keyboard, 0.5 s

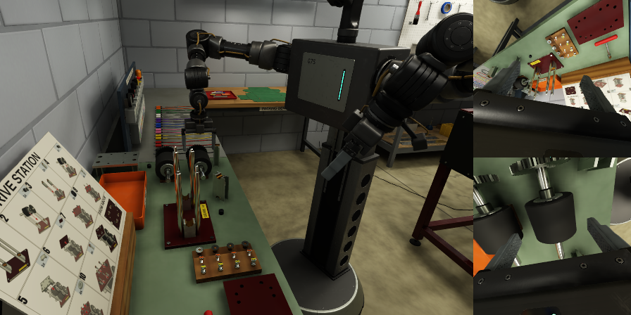R -138 497 1123, 0 100 0, 97 0 24, 110. L 225 271 555, -39 88 25, -54 0 -84, 100. Camera 1394, 2 43 90, 100 -4 0

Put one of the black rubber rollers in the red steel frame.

R> f22
